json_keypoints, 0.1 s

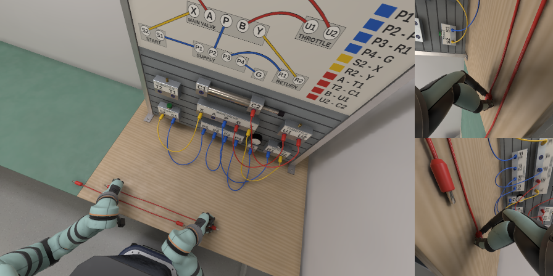R 402 -214 12, 2 -57 -82, 100 2 2, 2, tips 13 29 104, 13 50 106, 6 36 60. L 398 202 12, 2 57 -82, -100 1 -2, 2, tips 12 -29 105, 13 -49 107, 6 -37 60. Base. Camera 302 -142 809, 50 8 -86, 33 -94 11
{"right": {"points": [399.4, -144.9, 110.2, 391.4, -213.8, 11.7, 413.4, -213.4, 12.0], "thumb": [12.6, 28.5, 104.2], "index": [13.1, 49.8, 106.0], "middle": [5.5, 36.3, 60.3]}, "left": {"points": [396.1, 133.7, 110.3, 387.3, 202.5, 11.8, 408.9, 202.4, 12.2], "thumb": [11.7, -28.7, 104.7], "index": [13.0, -49.2, 106.9], "middle": [5.6, -36.6, 59.5]}, "base": [0.0, 0.0, 0.000]}

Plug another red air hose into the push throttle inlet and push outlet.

{"right": {"points": [405.5, -142.7, 118.8, 401.4, -212.0, 20.3, 421.9, -210.3, 20.4], "thumb": [13.5, 41.0, 100.3], "index": [15.9, 33.7, 100.1], "middle": [5.5, 36.3, 57.4]}, "left": {"points": [402.2, 131.8, 118.2, 398.4, 201.9, 20.4, 418.4, 200.5, 20.6], "thumb": [14.3, -44.3, 99.4], "index": [15.9, -33.4, 100.5], "middle": [5.6, -36.6, 57.5]}}
